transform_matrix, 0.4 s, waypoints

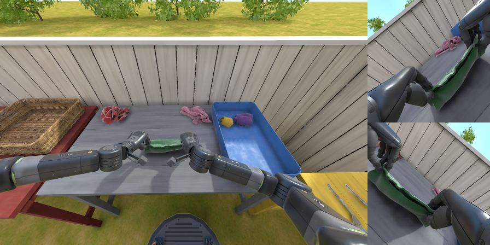R 456 -1 857, 34 9 -94, 90 25 35, 4, tips 14 34 125, 21 53 126, 2 53 127, -12 48 122, -27 49 109. L 458 187 863, 34 -10 -94, -90 26 -35, 1, tips 16 -36 125, 21 -52 126, 5 -52 126, -12 -47 122, -27 -49 109. Base. Head 0 43. Camera 94 1 1387, 70 0 -71, 0 -100 0
right matrix: -0.266 0.901 0.342 0.456 0.964 0.250 0.091 -0.001 -0.003 0.354 -0.935 0.857; gripper: 0.004; thumb: 0.014 0.034 0.125; index: 0.021 0.053 0.126; middle: 0.002 0.053 0.127; ring: -0.012 0.048 0.122; little: -0.027 0.049 0.109
left matrix: -0.278 -0.899 0.338 0.458 -0.961 0.260 -0.098 0.187 0.000 -0.352 -0.936 0.863; gripper: 0.001; thumb: 0.016 -0.036 0.125; index: 0.021 -0.052 0.126; middle: 0.005 -0.052 0.126; ring: -0.012 -0.047 0.122; little: -0.027 -0.049 0.109
base: 0.000 0.000 0.000
head: 0.000 0.750

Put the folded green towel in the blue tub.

right matrix: 0.068 0.974 0.218 0.480 0.998 -0.067 -0.012 0.017 0.003 0.218 -0.976 0.979; gripper: 0.000; thumb: 0.020 0.074 0.105; index: 0.019 0.029 0.116; middle: 0.005 0.040 0.120; ring: -0.012 0.047 0.122
left matrix: -0.555 -0.813 0.177 0.542 -0.832 0.542 -0.118 0.202 0.000 -0.213 -0.977 0.996; gripper: 0.000; thumb: 0.020 -0.074 0.106; index: 0.019 -0.029 0.115; middle: 0.005 -0.041 0.120; little: -0.028 -0.050 0.109
